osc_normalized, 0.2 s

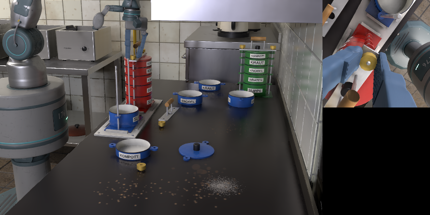R 466 -14 238, -7 -2 -100, -98 -21 7, 23. Base. Camera 770 -1426 505, -12 94 -32, 99 13 0

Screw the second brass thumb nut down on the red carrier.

[0.000, 0.031, 0.000, 0.002, -0.001, -0.668, 1.00, 0.000, 0.000, 0.000]
